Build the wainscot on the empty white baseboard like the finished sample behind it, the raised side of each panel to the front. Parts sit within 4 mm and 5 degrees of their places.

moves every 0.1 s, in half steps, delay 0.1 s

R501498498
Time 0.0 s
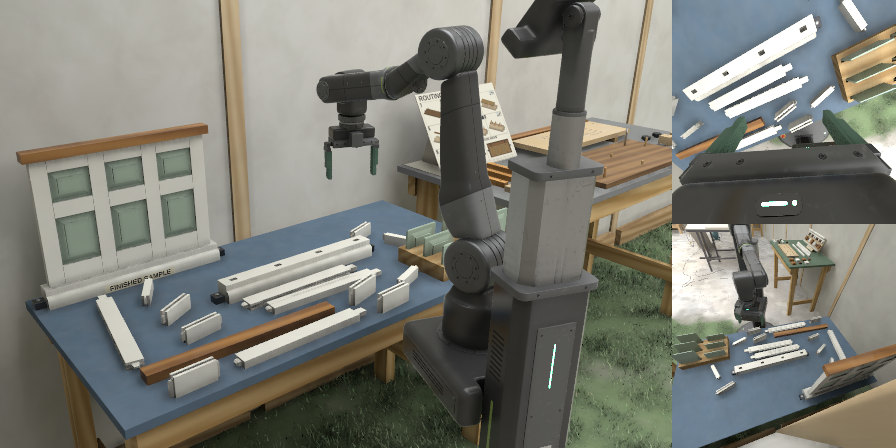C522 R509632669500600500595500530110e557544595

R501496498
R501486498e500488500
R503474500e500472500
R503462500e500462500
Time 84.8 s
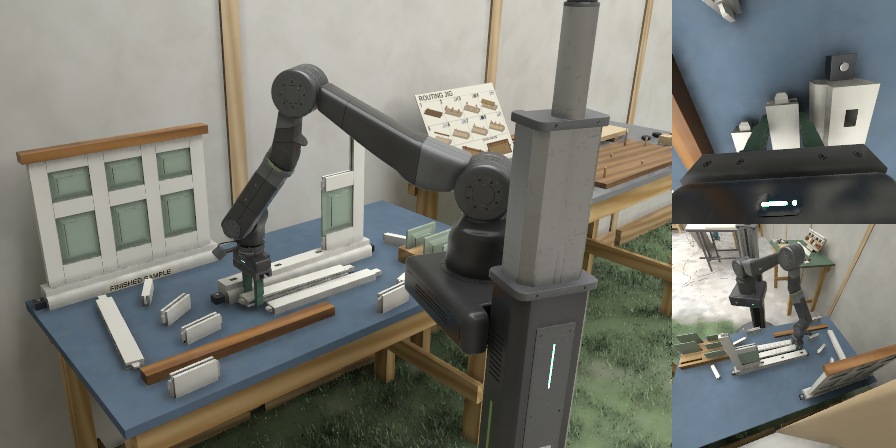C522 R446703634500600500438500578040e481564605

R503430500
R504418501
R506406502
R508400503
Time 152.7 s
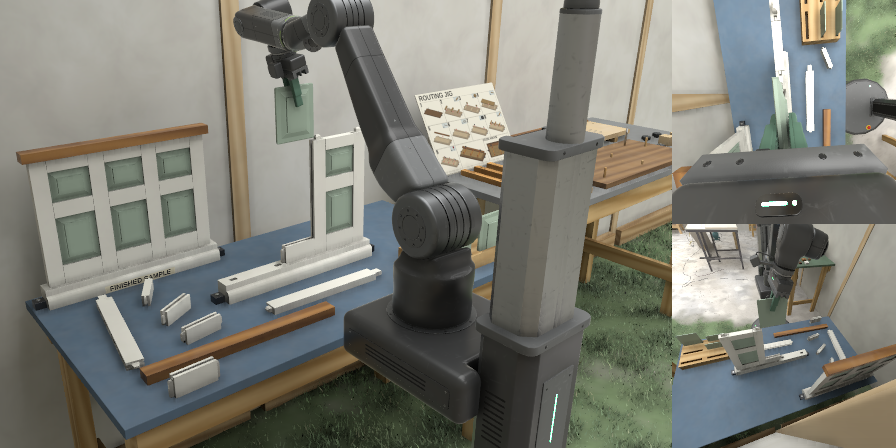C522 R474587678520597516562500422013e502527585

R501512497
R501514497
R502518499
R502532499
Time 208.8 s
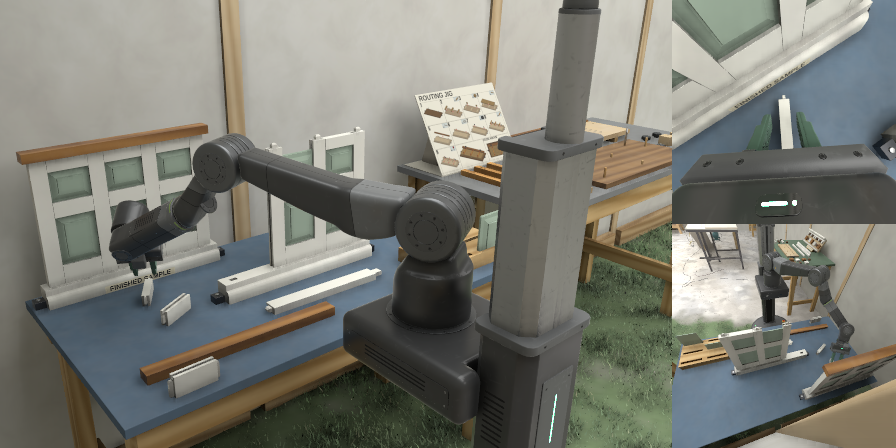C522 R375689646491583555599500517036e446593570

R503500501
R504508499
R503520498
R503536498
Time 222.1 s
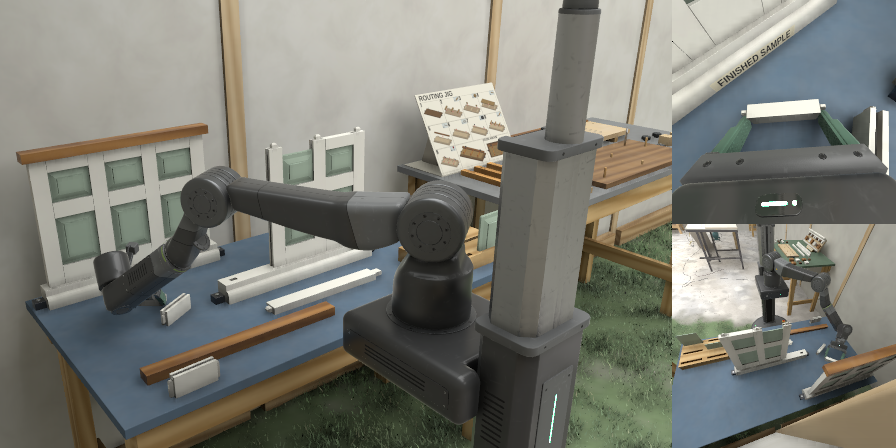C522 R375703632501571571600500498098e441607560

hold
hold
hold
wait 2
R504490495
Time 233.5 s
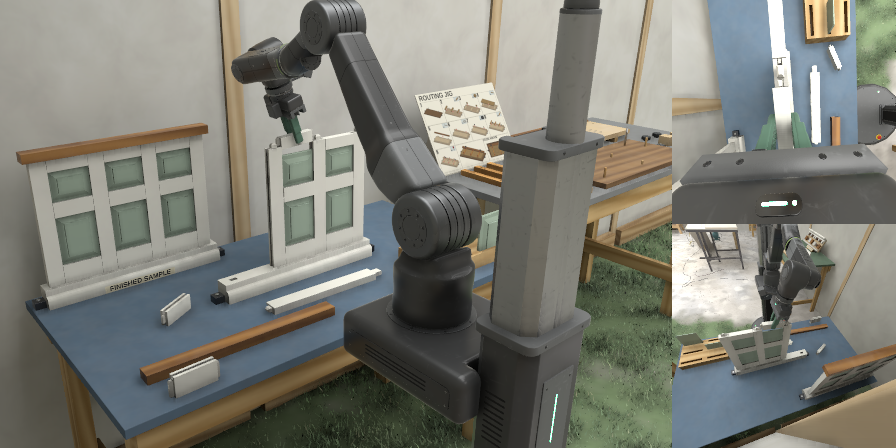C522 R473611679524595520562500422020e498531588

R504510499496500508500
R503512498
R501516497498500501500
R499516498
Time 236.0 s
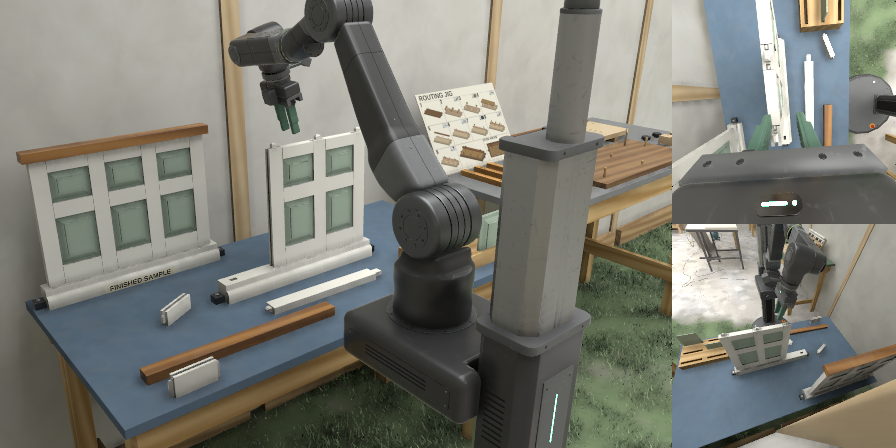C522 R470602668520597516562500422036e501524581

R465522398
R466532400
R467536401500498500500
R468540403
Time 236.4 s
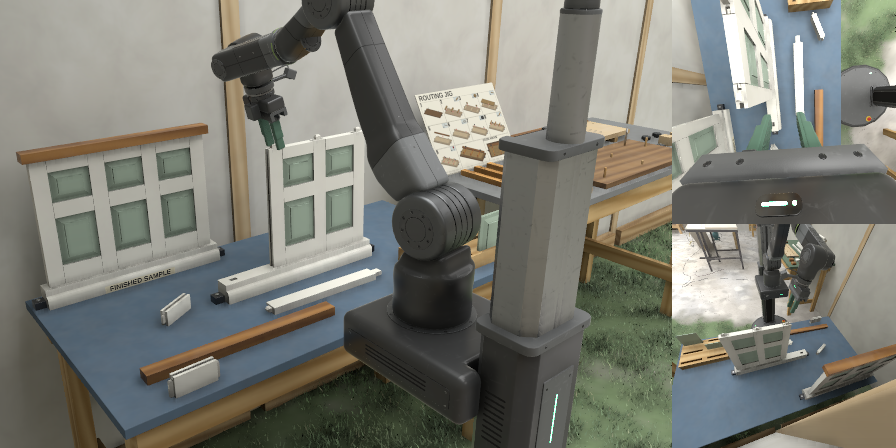C522 R462607646520597517563500422036e500517568

R468542403
R468544406
R468546406
R469548408
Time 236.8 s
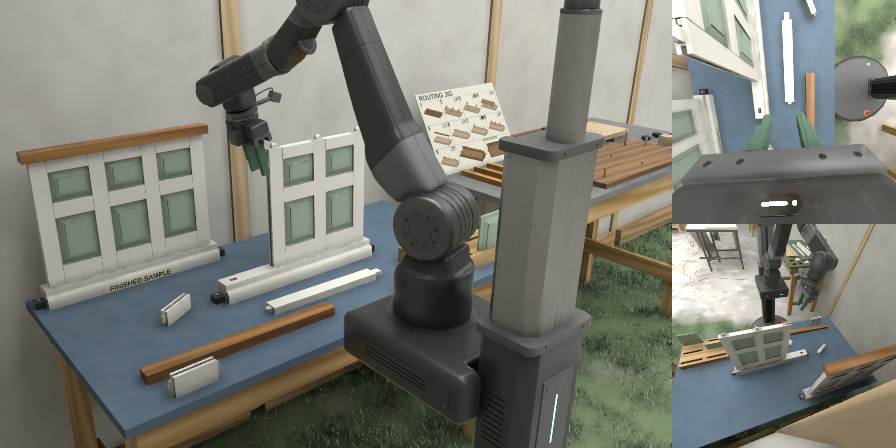C522 R454617625520596517563501423036e498514558

R469548408
R469550408
R470552409498498501500
R471552411
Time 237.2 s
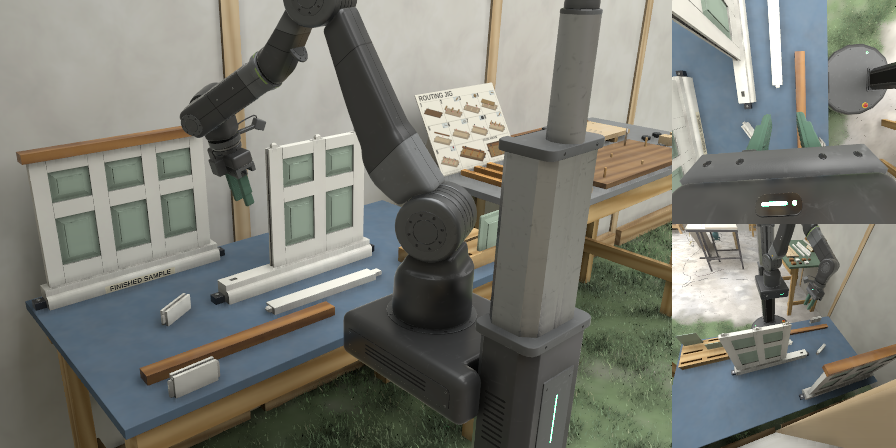C522 R447628604520596517563500423036e493515551

R471554411
R471556411
R471558414
R472560415500498500500
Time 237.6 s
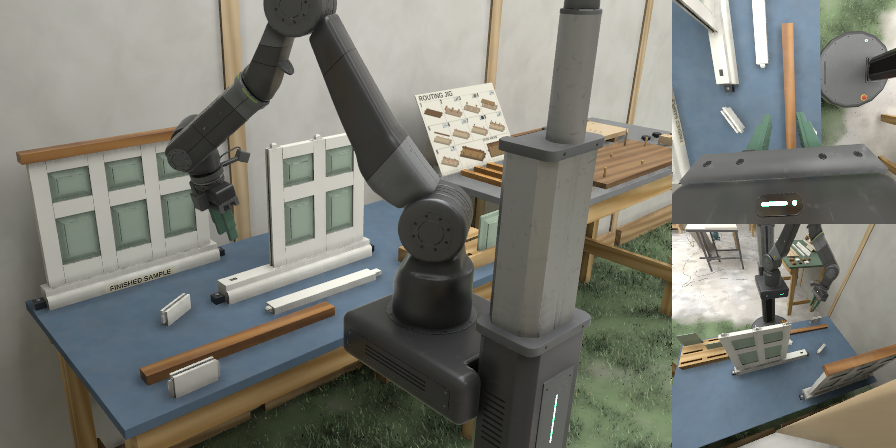C522 R440641585520597517564500423036e485518544

R472562415
R473564417
R475568420
R476572425
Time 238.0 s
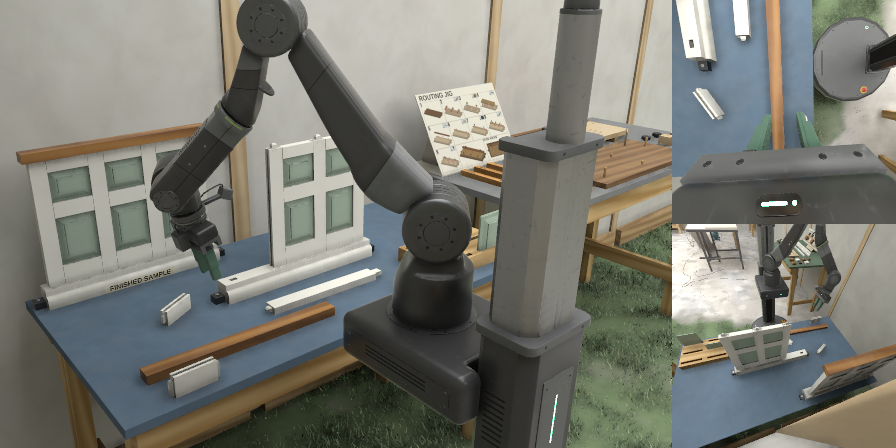C522 R433655566520596518565500424036e474524535

R476576429
R479580437
R483584446
R488578460
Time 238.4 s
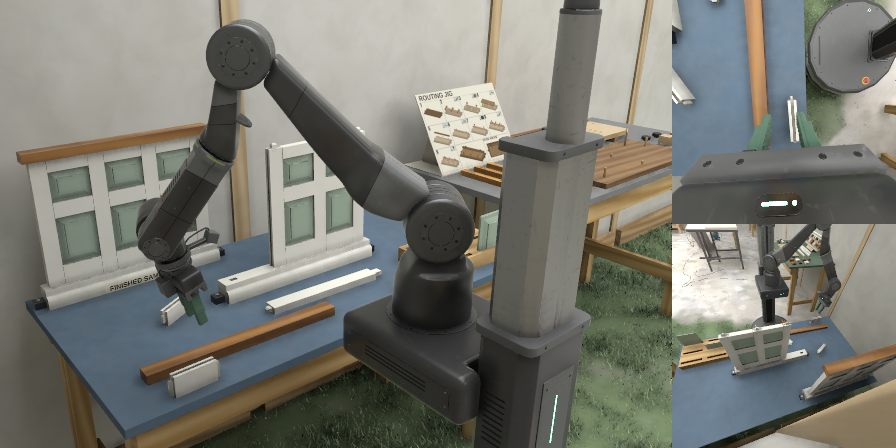C522 R428673551520596517564500424036e462536526

R493566476498498501500
R497550488
R501534494
R503518498
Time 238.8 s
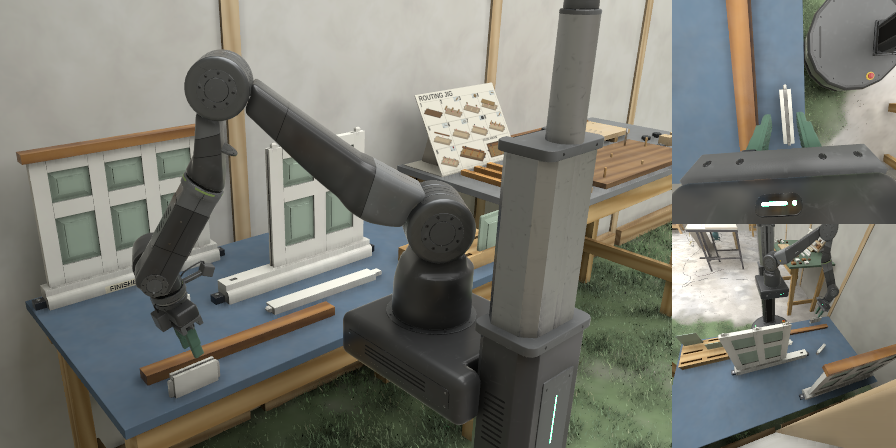C522 R426687546520596517565500424036e453547522

hold
hold
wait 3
R501498502
hold
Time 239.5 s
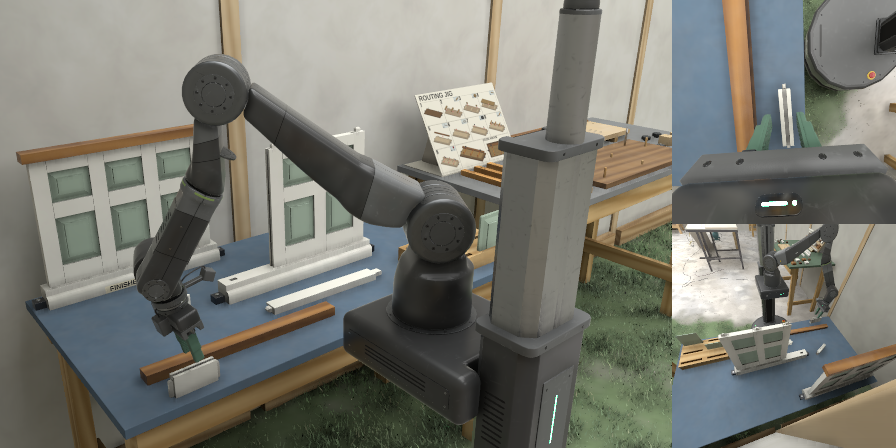C522 R426688546520597517565500424036e452549522

R503500501
hold
R503498501
R503500501
R503514498
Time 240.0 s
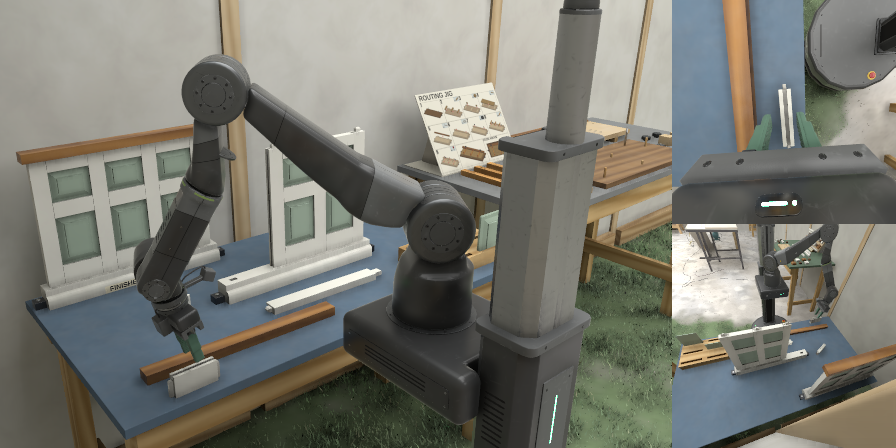C522 R426688546520597517565500424036e452549522

R504528495
R504542495
R503550498
R502542499
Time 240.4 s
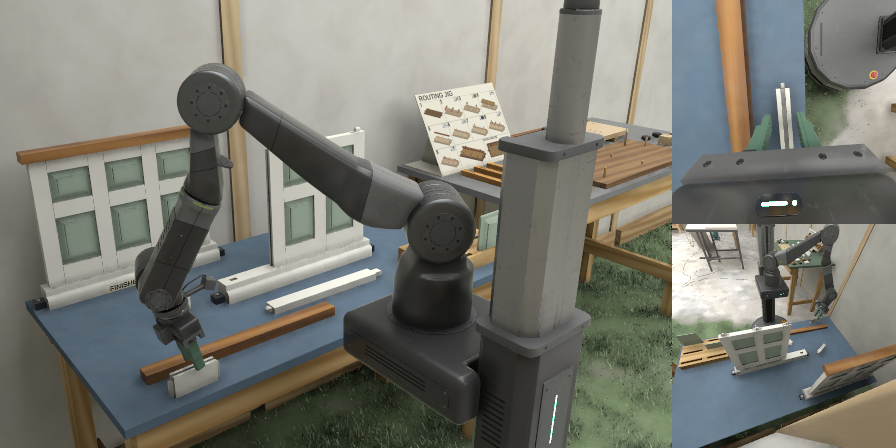C522 R427694546520597517565500424036e449553522

R503528501
R503514501
hold
hold
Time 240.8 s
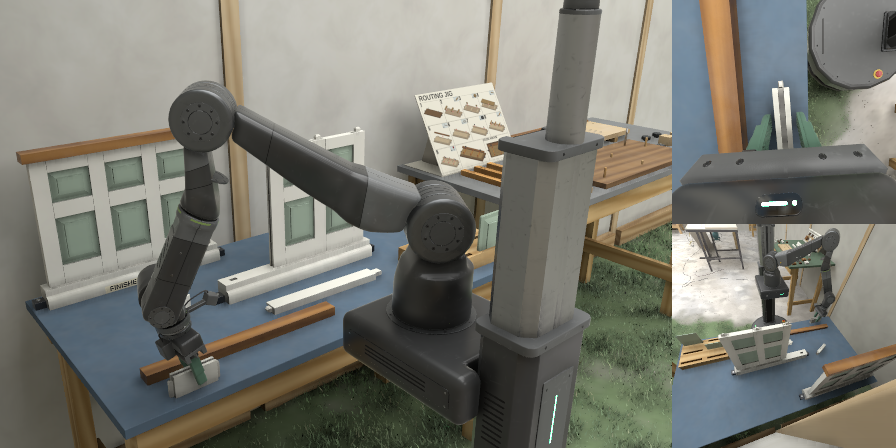C522 R427702546520597517565500424036e446559522

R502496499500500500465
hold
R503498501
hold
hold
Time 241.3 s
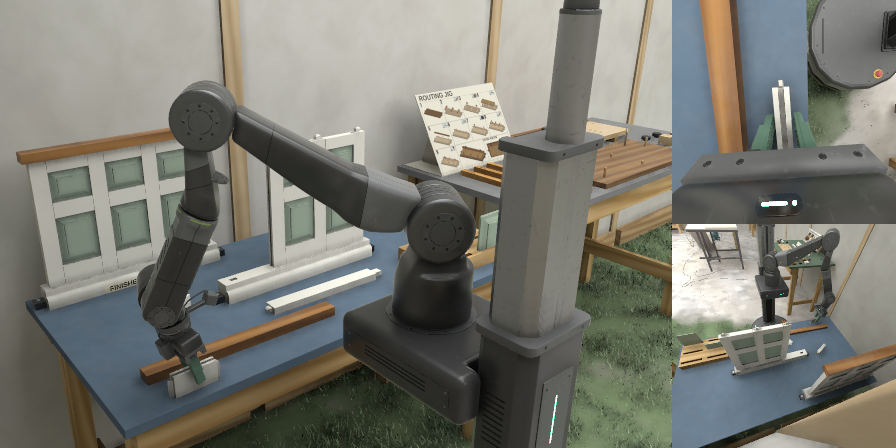C522 R427701546520597517565500424020e446559521

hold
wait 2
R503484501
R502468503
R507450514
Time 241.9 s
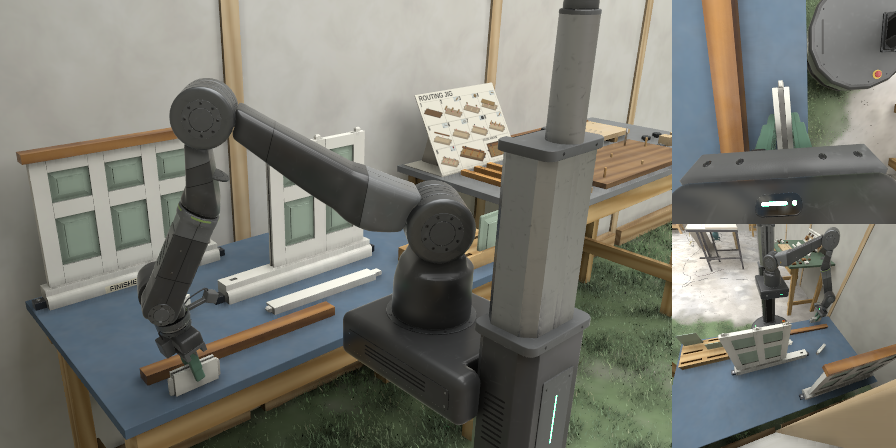C522 R427699546520597517565500424020e447558522

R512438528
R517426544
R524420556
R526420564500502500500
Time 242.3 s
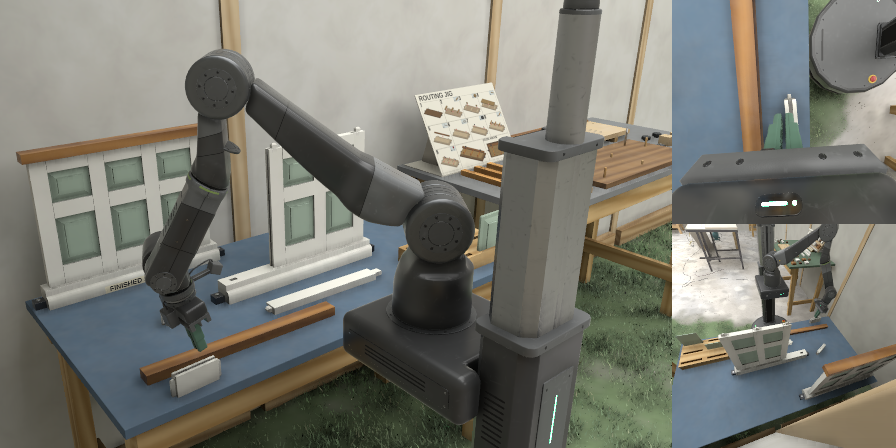C522 R429685553519597517565500424000e453547526

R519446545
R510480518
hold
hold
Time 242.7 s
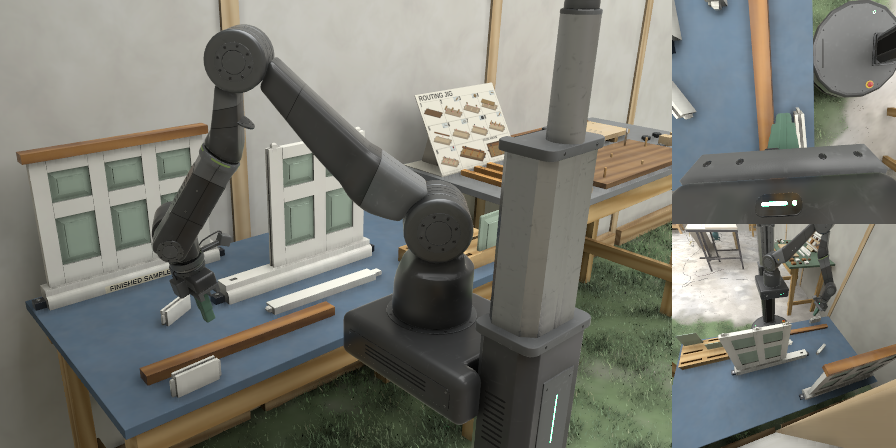C522 R432676561520597516564500424000e460538533

R499504488500500500535
R496512476
R490522463500498500500
R487530456
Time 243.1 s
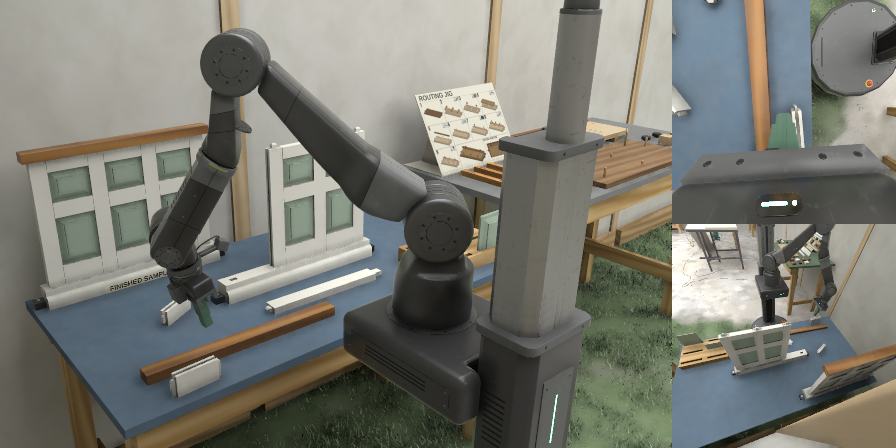C522 R431678558520597516565500424006e459539531

R490536456501498502500
R493536464501496502500
R495528479
R499520491
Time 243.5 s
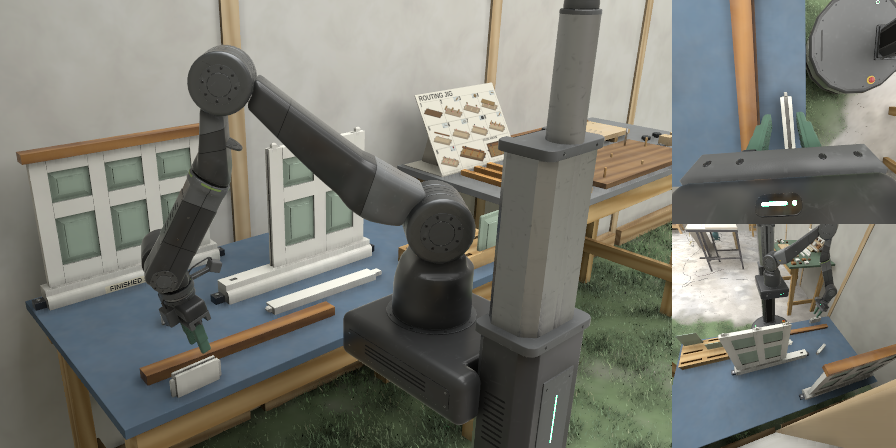C522 R429686549519597518566500425035e455545524

R502510499
hold
hold
R498506494
R495516489
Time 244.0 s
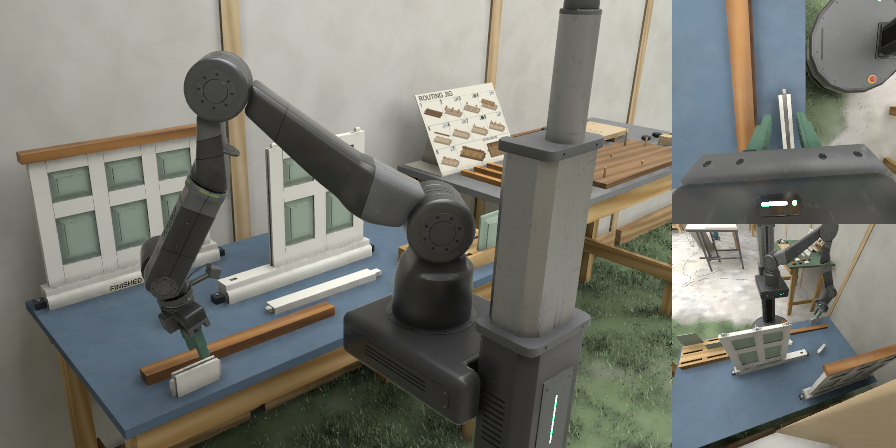C522 R429688548519597517566500425035e453548523

R495530489
R497540492
R499542496
R501538497
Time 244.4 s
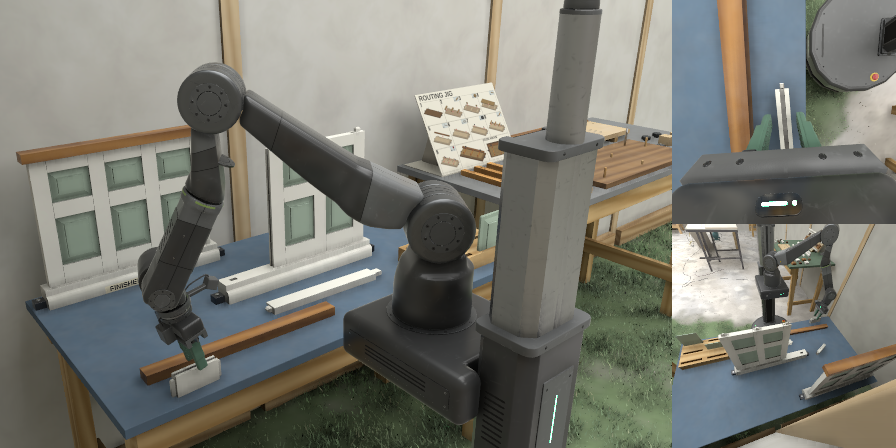C522 R427694546519597517566500425035e450553522

R502528499
R502516499
R503508501
hold
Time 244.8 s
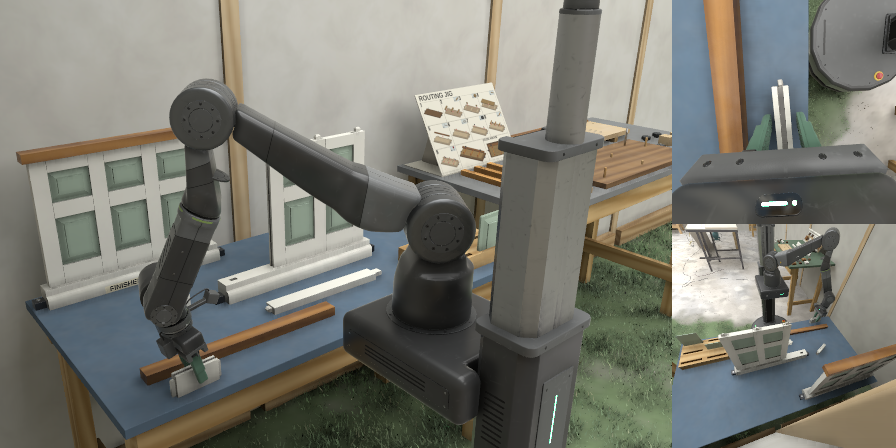C522 R427701546519597518566500425035e447559522

hold
R500498500500500500465
hold
R502498499
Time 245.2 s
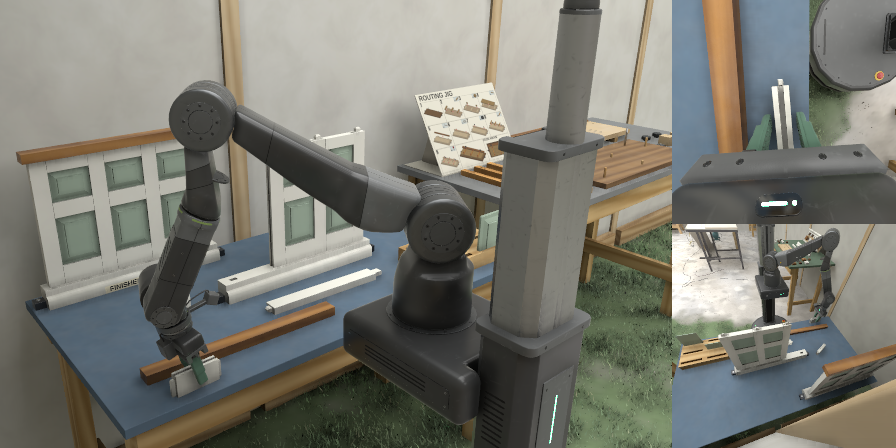C522 R427702546519597517566500425035e446559522

hold
hold
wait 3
R503484501
R503468505
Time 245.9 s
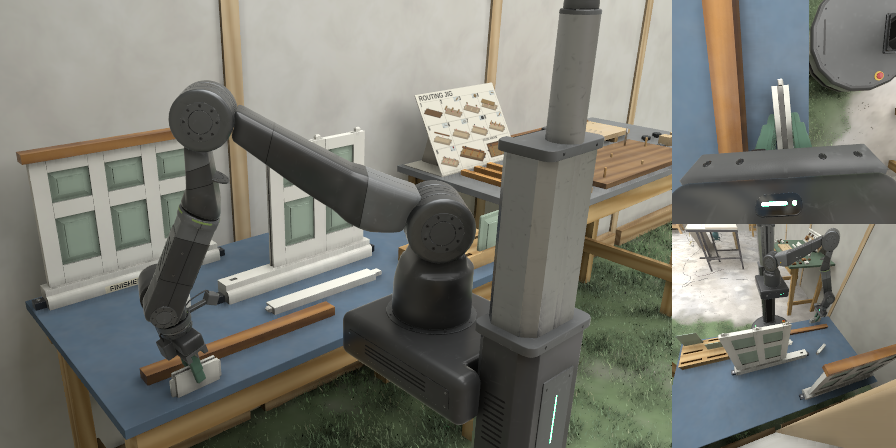C522 R427702546519597517566500425020e446559522

R508450516
R513436527
R519426543
R524420556500502500500
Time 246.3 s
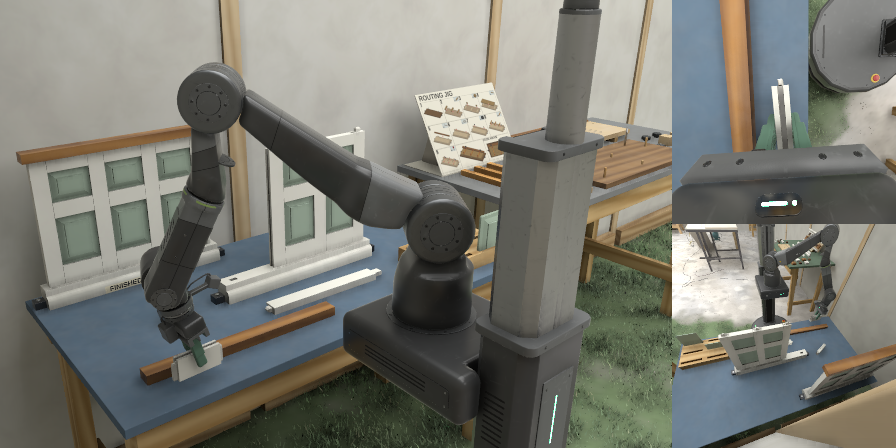C522 R428692549519597517566500425020e451551524

R524420564
R526422567
R527424569
R528424570
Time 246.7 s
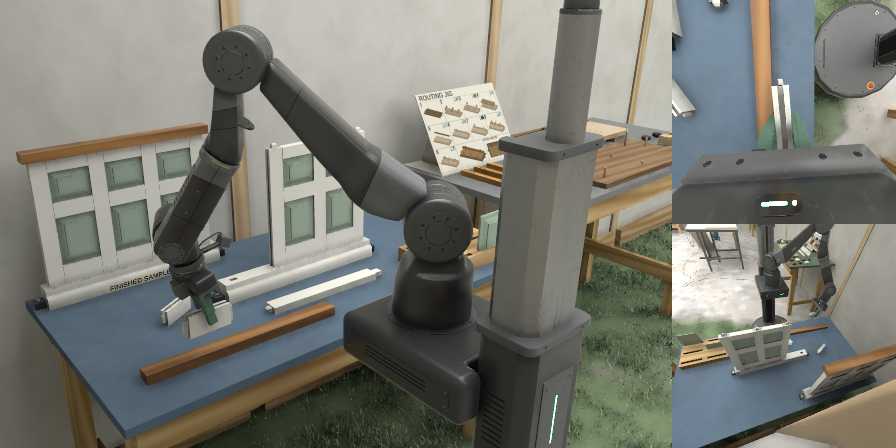C522 R433674563519597517566500425020e462537534

R529426572500502500500
R529428572
R530430574502502499500
R529430575
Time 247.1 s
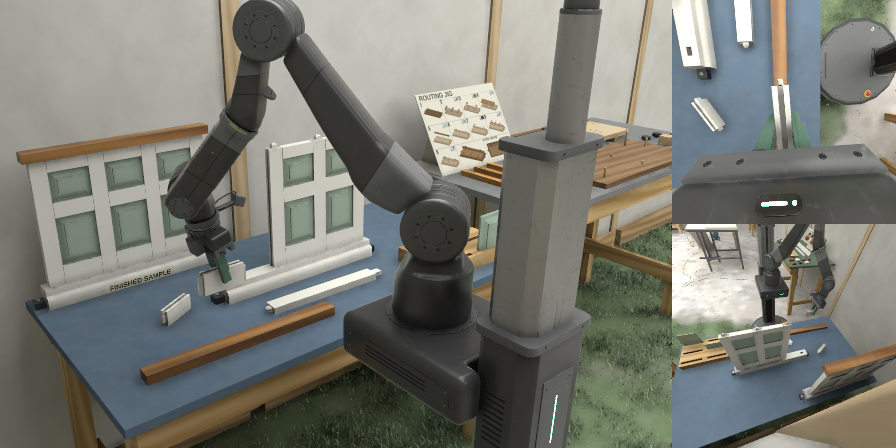C522 R439658579519597516565500424020e474526542

R529430575
R530430574500502500500
R530430576
R528430578
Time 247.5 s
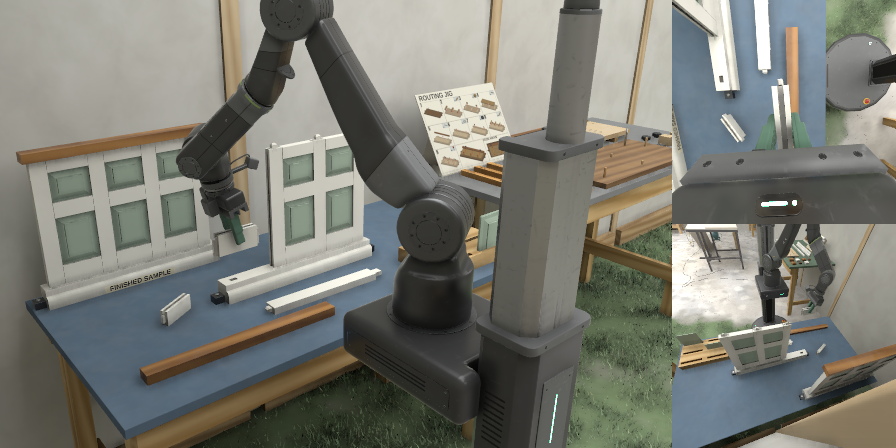C522 R445643595519597516564500423020e485519549

R527432576502502499500
R527432576
R525432577
R524434578
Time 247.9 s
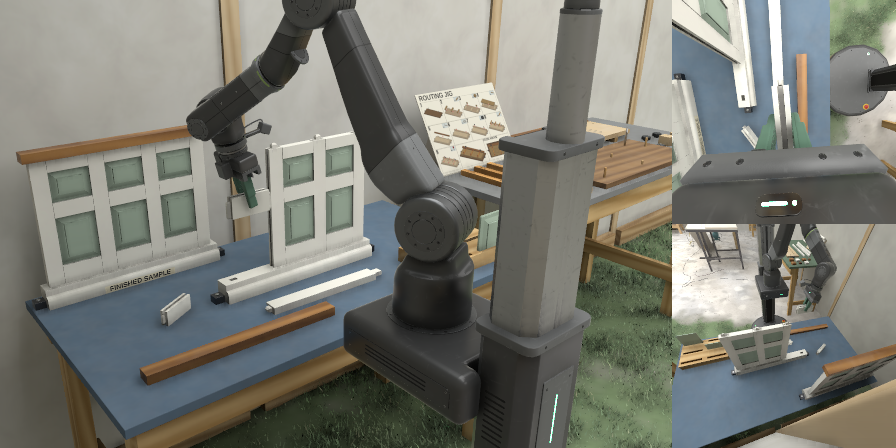C522 R451628613520597516563500423020e494515554

R520434580
R517436583500502500500
R513440580
R507448575
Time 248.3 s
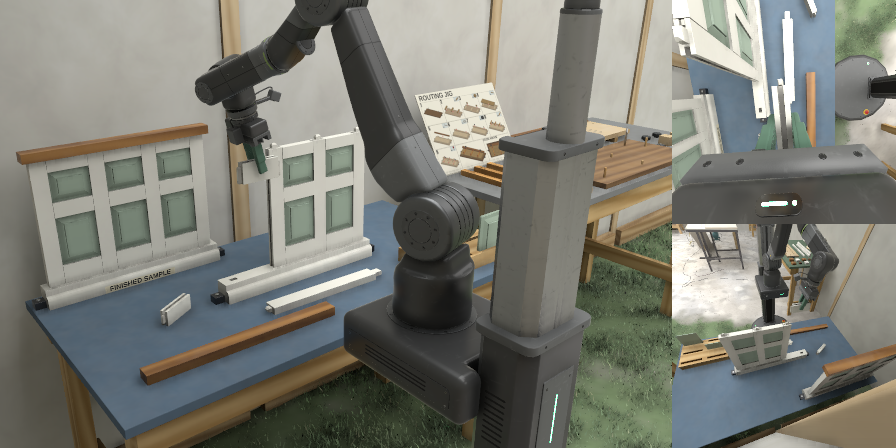C522 R455614631520597516563500422020e498515560

R499460563
R493472551
R490484536503500501500
R491492523
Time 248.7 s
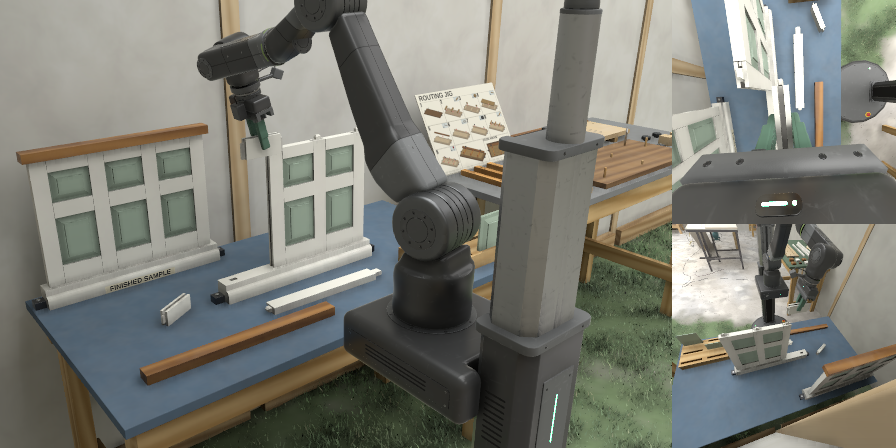C522 R455605645520597516563500422020e497519567

R495498511
hold
hold
hold
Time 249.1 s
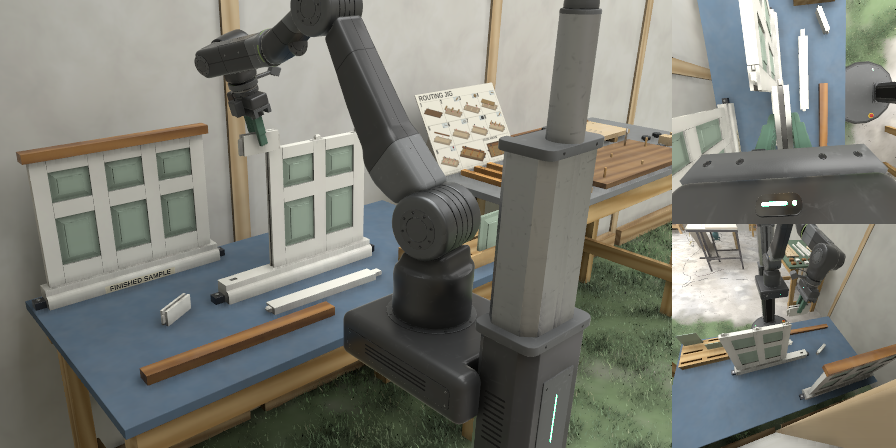C522 R453604649520597517563501422020e495520569

hold
hold
R501498497
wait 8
R494498506
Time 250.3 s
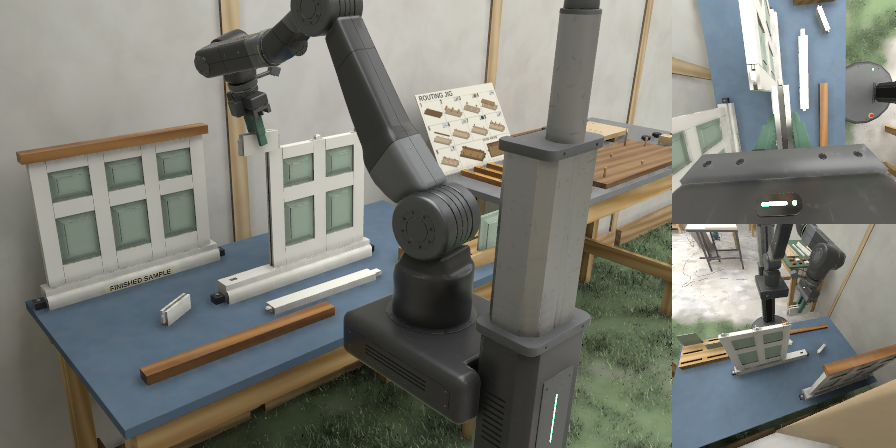C522 R453604648520597517563501422020e495520569

R485498517
R479500526
R477500530
R481500525
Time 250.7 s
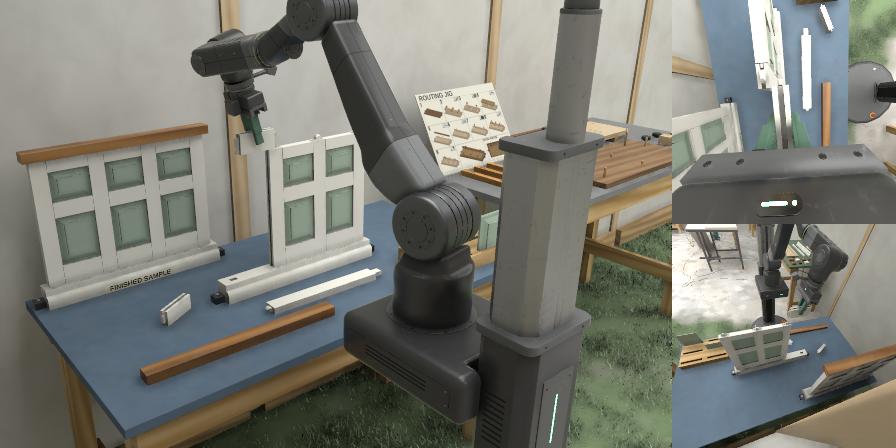C522 R450604652520597517563501422020e493523572

R486500519
R492500510
R496498505
R498502501
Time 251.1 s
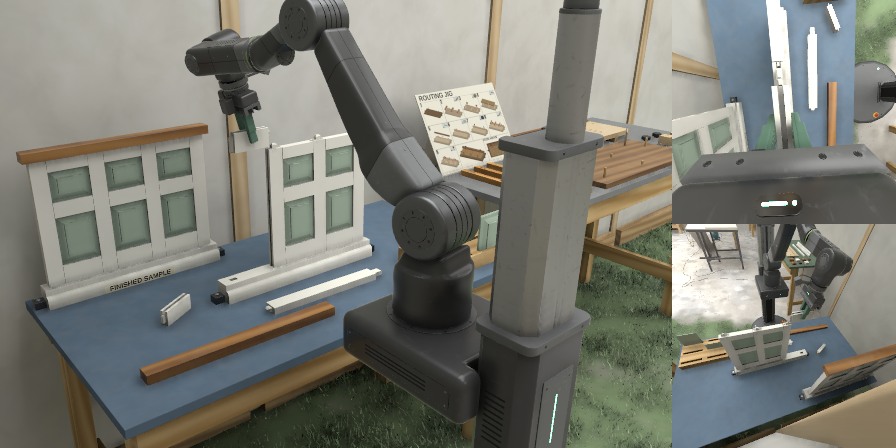C522 R446605657520597517563501422020e489527575

R500508500
R502510499
R503512498
R503514498
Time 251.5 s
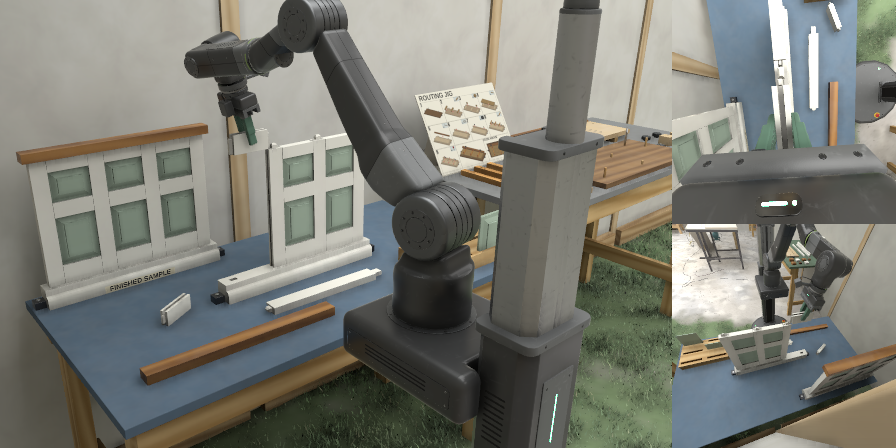C522 R446606657520597517563501422020e489528576

R502520499
R502532499
R501546497
R501562497
